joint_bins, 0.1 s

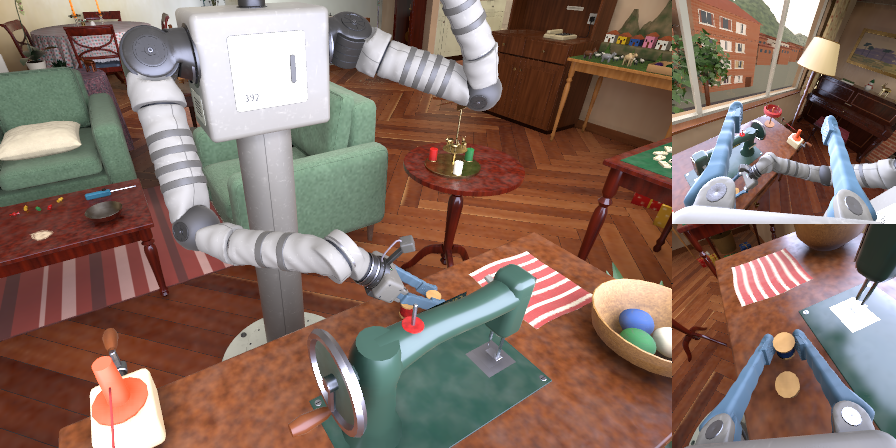R joints 29 4 -40 80 -142 64 -59, 567 147 791, 25 78 -57, 95 -30 0, 28. L joints 58 45 1 140 -119 90 5, 404 137 1365, 59 -80 -13, -79 -60 10, 124. Camera 1018 -325 1386, -74 40 -55, 48 88 -1

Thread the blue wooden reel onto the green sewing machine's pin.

131 131 128 138 120 134 140 43 128 128 128 128 128 128 128 255
